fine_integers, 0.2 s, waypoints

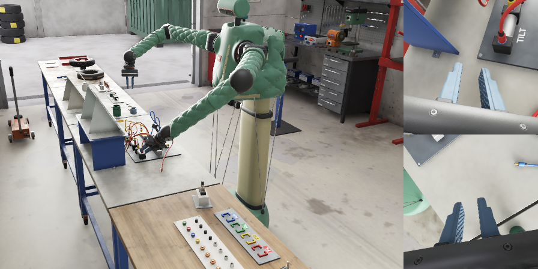R 656 -412 1096, 12 31 -94, 93 -36 0, 21. L 782 266 922, 45 -60 -66, -87 -13 -48, 26. Base. Camera 1395 2230 1866, -41 -83 -38, -90 43 2
65569,-41169,109568,-24166,-16492,-4089,2098,78187,26558,92182,19240,-20002,12485,2580,0,0,0

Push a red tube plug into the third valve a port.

65555,-41160,109582,-24164,-16494,-4094,2098,78941,27973,92572,19730,-21460,14882,2580,-15,1,-2
